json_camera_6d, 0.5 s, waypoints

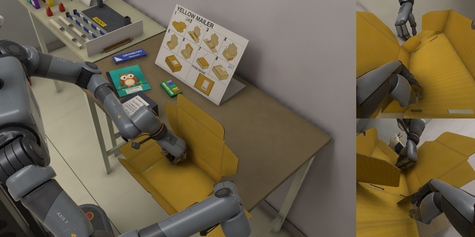R 147 262 1092, 17 39 90, -17 -89 42, 14, tips 17 32 123, 25 61 124, 6 63 124, -14 63 121. L -10 156 1231, 6 59 80, -91 -30 28, 0, tips 15 -29 123, 23 -45 123, 6 -43 122, -14 -43 56. Base. Camera 1833, 0 -69 -72
{"right": {"position": [0.147, 0.262, 1.092], "rotation": [-0.970, 0.226, 0.087, -0.169, -0.891, 0.421], "gripper": 0.014, "thumb": [0.017, 0.032, 0.123], "index": [0.025, 0.061, 0.124], "middle": [0.006, 0.063, 0.124], "ring": [-0.014, 0.063, 0.121]}, "left": {"position": [-0.010, 0.156, 1.231], "rotation": [-0.405, 0.750, -0.523, -0.913, -0.296, 0.282], "gripper": 0.000, "thumb": [0.015, -0.029, 0.123], "index": [0.023, -0.045, 0.123], "middle": [0.006, -0.043, 0.122], "ring": [-0.014, -0.043, 0.056]}, "base": [0.000, 0.000, 0.000]}

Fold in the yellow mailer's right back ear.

{"right": {"position": [0.104, 0.241, 1.116], "rotation": [-0.976, 0.140, 0.169, -0.030, -0.848, 0.530], "gripper": 0.015, "thumb": [0.017, 0.032, 0.123], "index": [0.025, 0.063, 0.125], "middle": [0.006, 0.063, 0.125], "ring": [-0.014, 0.063, 0.121]}, "left": {"position": [-0.010, 0.167, 1.248], "rotation": [-0.402, 0.749, -0.526, -0.914, -0.292, 0.282], "gripper": 0.000, "thumb": [0.017, -0.041, 0.120], "index": [0.023, -0.040, 0.121], "middle": [0.006, -0.042, 0.121], "ring": [-0.013, -0.043, 0.056]}, "base": [0.000, 0.000, 0.000]}
